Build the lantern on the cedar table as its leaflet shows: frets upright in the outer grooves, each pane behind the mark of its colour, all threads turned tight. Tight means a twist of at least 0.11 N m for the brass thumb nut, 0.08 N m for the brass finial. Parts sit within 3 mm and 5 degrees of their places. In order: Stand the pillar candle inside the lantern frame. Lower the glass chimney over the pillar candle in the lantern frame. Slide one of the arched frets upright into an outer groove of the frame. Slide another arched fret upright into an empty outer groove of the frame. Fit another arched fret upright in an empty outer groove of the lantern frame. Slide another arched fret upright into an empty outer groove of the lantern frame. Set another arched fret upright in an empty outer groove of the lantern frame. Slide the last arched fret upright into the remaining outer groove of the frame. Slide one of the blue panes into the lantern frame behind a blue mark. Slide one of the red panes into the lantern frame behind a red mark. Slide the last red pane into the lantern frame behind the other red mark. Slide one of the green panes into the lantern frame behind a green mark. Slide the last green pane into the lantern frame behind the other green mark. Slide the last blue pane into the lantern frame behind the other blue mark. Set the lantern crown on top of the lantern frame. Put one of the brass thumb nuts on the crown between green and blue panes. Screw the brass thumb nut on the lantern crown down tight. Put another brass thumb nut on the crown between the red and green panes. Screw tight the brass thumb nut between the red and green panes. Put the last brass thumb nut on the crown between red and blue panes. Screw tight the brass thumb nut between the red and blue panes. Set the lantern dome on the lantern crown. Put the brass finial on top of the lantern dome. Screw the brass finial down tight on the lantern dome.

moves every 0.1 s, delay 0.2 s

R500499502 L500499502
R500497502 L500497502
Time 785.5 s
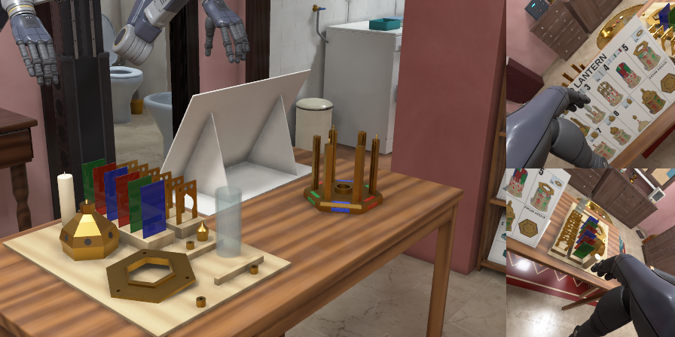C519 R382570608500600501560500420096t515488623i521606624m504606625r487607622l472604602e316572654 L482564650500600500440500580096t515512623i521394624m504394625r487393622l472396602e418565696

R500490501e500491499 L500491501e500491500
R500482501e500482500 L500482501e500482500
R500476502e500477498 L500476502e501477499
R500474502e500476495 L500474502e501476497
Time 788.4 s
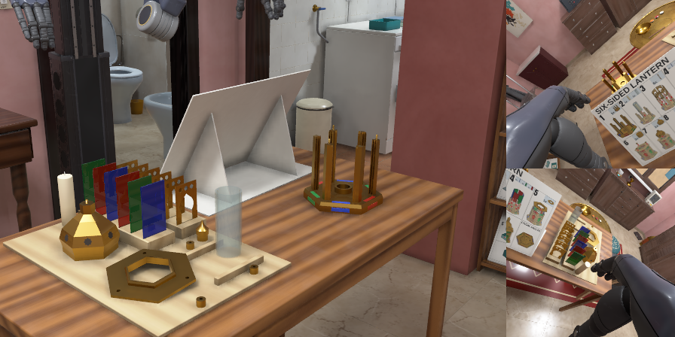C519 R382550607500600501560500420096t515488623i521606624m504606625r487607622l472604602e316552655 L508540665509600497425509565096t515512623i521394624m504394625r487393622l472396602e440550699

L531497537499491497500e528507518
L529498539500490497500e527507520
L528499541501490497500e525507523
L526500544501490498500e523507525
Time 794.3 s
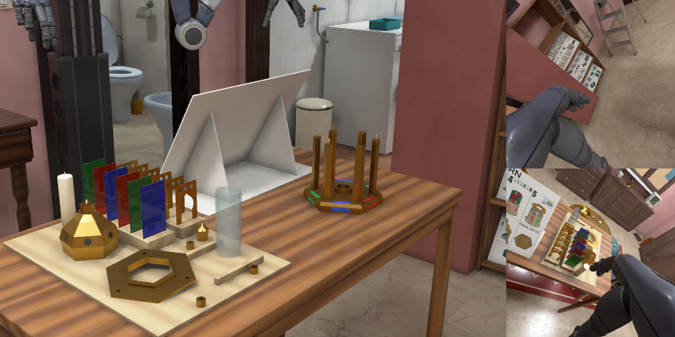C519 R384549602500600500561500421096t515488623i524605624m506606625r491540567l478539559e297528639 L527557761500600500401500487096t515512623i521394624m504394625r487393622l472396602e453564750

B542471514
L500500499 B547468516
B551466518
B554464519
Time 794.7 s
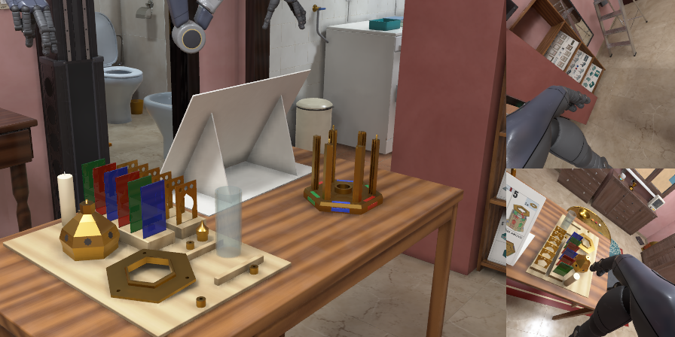C519 R391550580500600500564500423096t515488623i524605624m506606625r491540567l478539559e302528614 L526556744500600500401500483096t515512623i521394624m504394625r487393622l472396602e453564732

B557462519
B558461519
B558461519
B557462519
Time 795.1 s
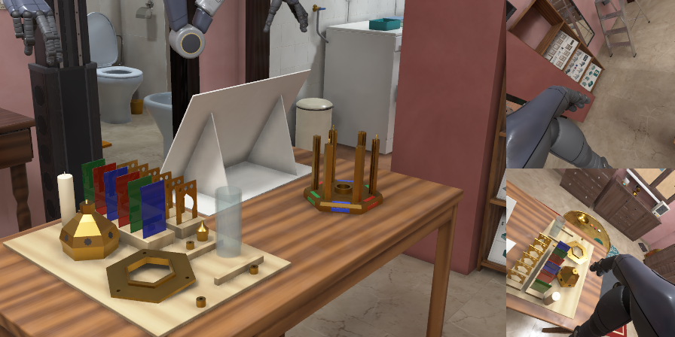C519 R401550551500600501568500427096t515488623i524605624m506606625r491540567l478539559e311528580 L527556723500600500403500478096t515512623i521394624m504394625r487393622l472396602e455564706

B555464519
B551465518
B548467516
B543471515
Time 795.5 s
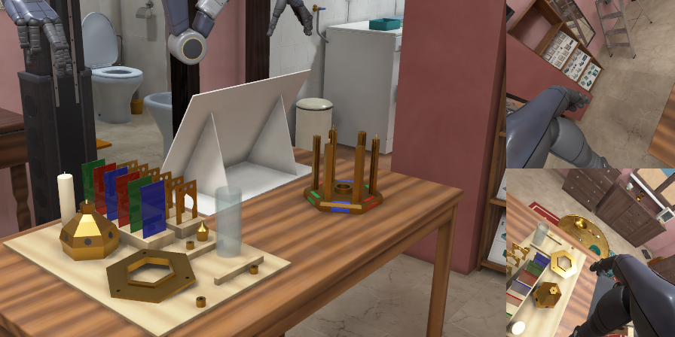C519 R413550523500600501572500431096t515488623i524605624m506606625r491540567l478539559e321528548 L529556702500600500404500472096t515512623i521394624m504394625r487393622l472396602e458564682

B538475513
B531479511
B525483508
B518488506
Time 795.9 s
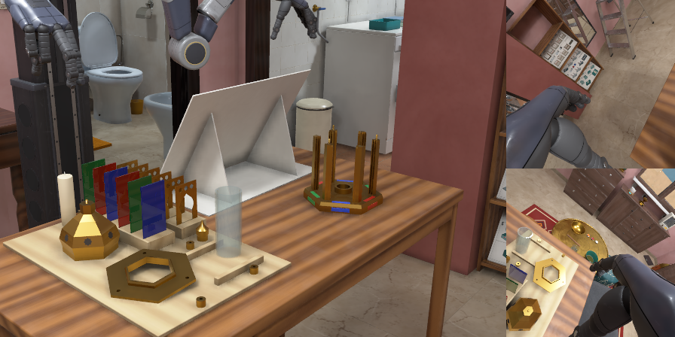C519 R423550504500600501575500434096t515488623i524605624m506606625r491540567l478539559e330528525 L531556687500600500405500468096t515512623i521394624m504394625r487393622l472396602e461564665

B510493504
hold
hold
hold
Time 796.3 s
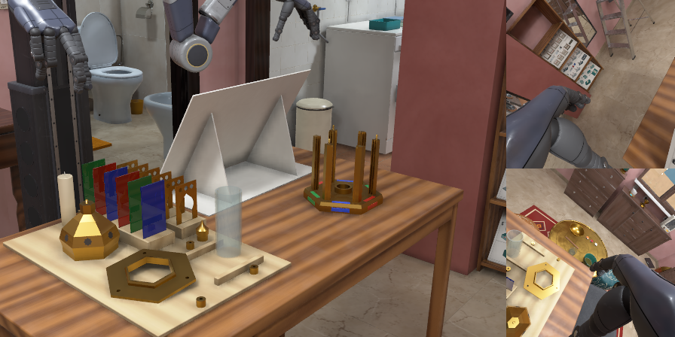C519 R426550498500600501576500435096t515488623i524605624m506606625r491540567l478539559e332528519 L532556683500600500406500467096t515512623i521394624m504394625r487393622l472396602e462564660

hold
hold
hold
hold
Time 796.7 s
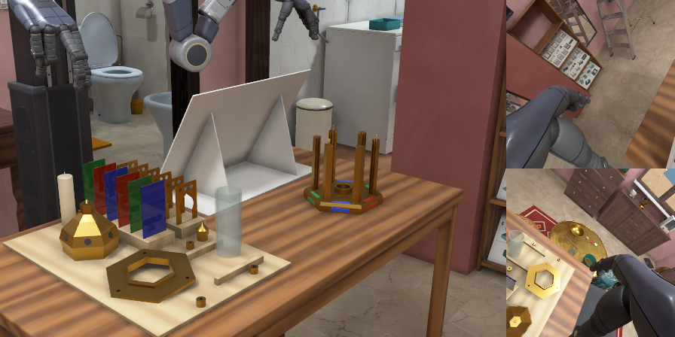C519 R426550499500600501576500435096t515488623i524605624m506606625r491540567l478539559e333528519 L532556684500600500406500467096t515512623i521394624m504394625r487393622l472396602e462564660

hold
hold
R499497505500492500500t500506501i500490501m500493500 L499500501
R500497509500483500500t500512501i500485501m500488500
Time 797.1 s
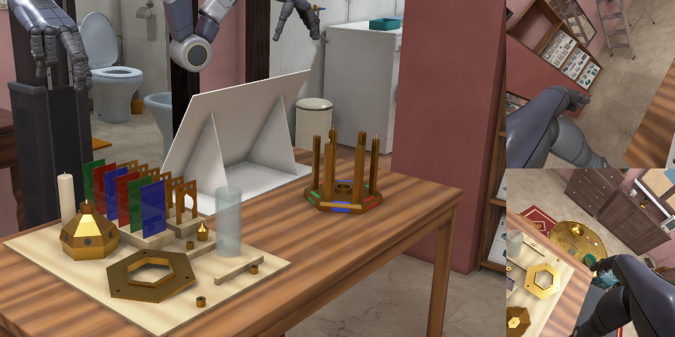C519 R426550499500600501576500435096t515488623i524605624m506606625r491540567l478539559e332528519 L532556684500600500406500467096t515512623i521394624m504394625r487393622l472396602e462564660

R500502512500476500500t500512501i500486500m500488500
R500507514500470500500t500513500i500489500m500488500
R499509516500468500500t500512500i500488500m500488500
R499510517500468500500t500513500i500489500m500488500
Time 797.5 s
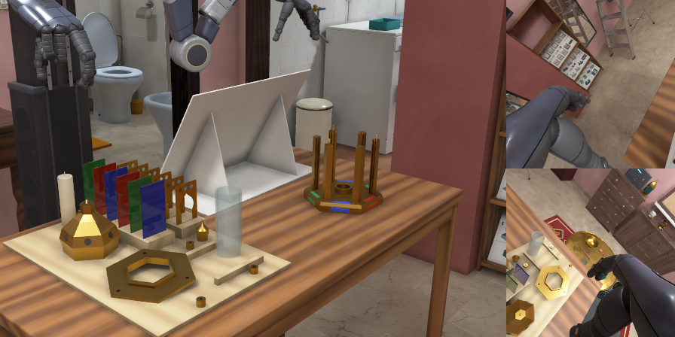C519 R426551504500600501593501464074t515501624i524589625m506593625r491540567l478539559e329528521 L532557684500600500406500467096t515512623i521394624m504394625r487393622l472396602e462564660

R499511517500468500500t500511500i500495500m500489500
R498512517500468500500t500504500i500497500m500495500e501499498
R497514518500468500500t500503500m500496500e502501497
R495516519500468500500t500503500i500497500r500500499e504502496
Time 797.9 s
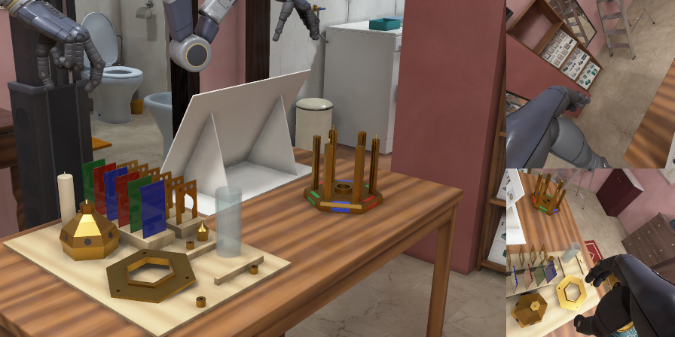C519 R426556511499600500599501512050t515514624i524579625m506579625r490540567l478539559e329527522 L532556684500600500406500467096t515512623i521394624m504394625r487393622l472396602e462564660

R493519522500468500500t501515498i499491499m500492498r500500497l501501498e505504497
R491522524500469500500t500504500i500497500m500498500r499500500l501500500e505504498
R488527526500469500500t500498500i500502500m500501500e504506500
R485531528500468500500r500500501e503506501
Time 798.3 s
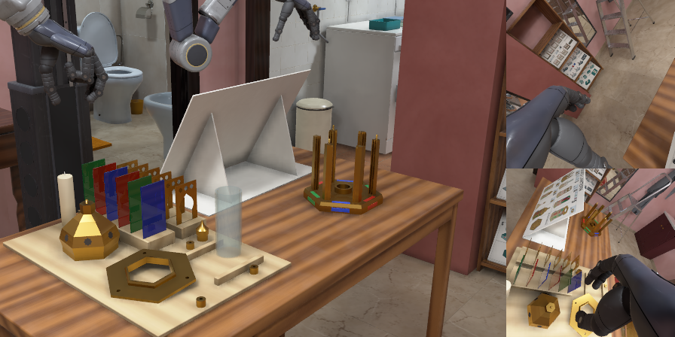C519 R423564520499600500583501556034t516524624i523572625m506574624r490540565l479539558e331529520 L532556684500600500406500467096t515512623i521394624m504394625r487393622l472396602e462564660

R483534530500468500500l500500501e504506501
R482535531500468500500e505505500
R481536531500468500500e506504497
R482536531501468500500
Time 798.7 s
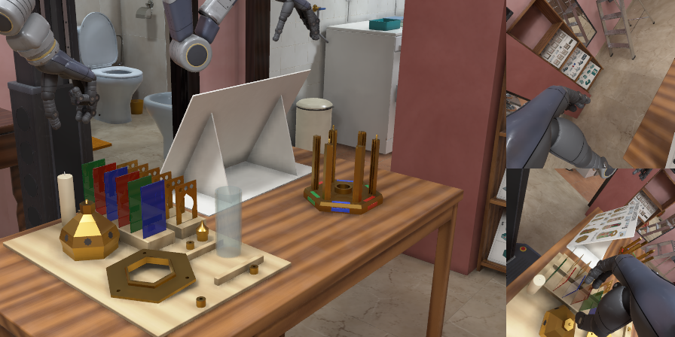C519 R417579533500600499547501588045t515517624i524577625m506577625r490540566l479539560e333531521 L532556684500600500406500467096t515512623i521394624m504394625r487393622l472396602e462564660

R482535530500469500500
R483534528500471500500
R488531519500480500500
R494526509500491500500
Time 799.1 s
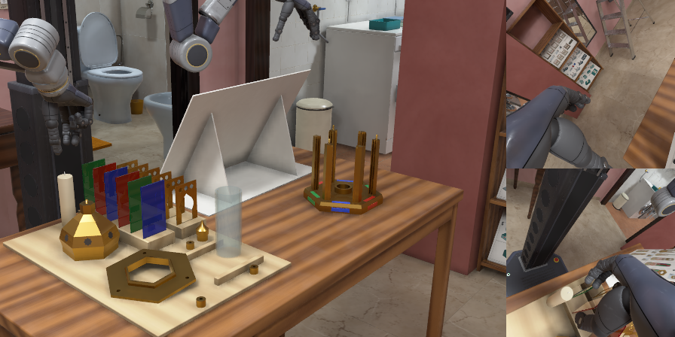C519 R409595546500600500502500600045t515517624i524577625m506577625r490540566l479539560e337534518 L532556684500600500406500467096t515512623i521394624m504394625r487393622l472396602e462564660

R497515504500497500500
hold
R500500500
hold
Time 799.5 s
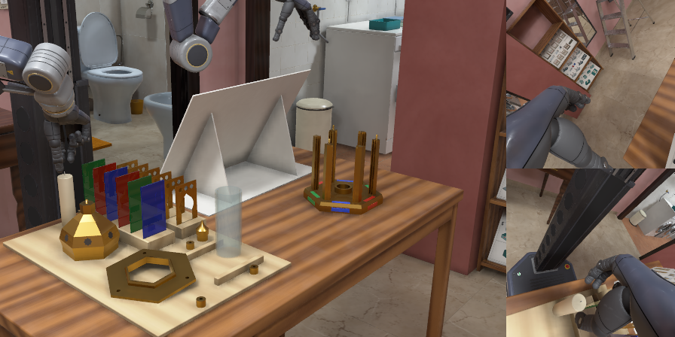C519 R408602548500600500493500600045t515517624i524577625m506577625r490540566l479539560e339535518 L532556684500600500406500467096t515512623i521394624m504394625r487393622l472396602e462564660

R500501500
R499510500
R499520500
R500523500
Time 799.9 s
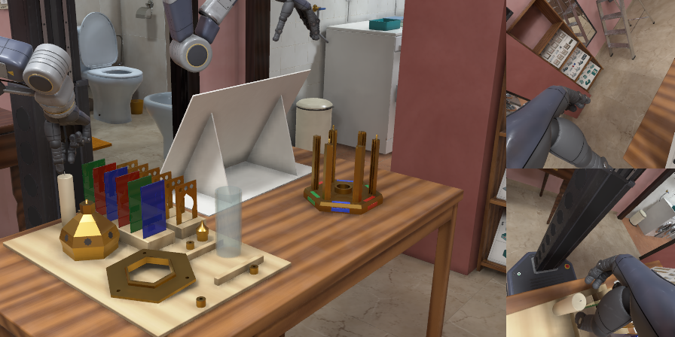C519 R408604548500600500493500600045t515517624i524577625m506577625r490540566l479539560e340536518 L532557684500600500406500467096t515512623i521394624m504394625r487393622l472396602e462564660

R499520500
R499511501
R499503501
hold
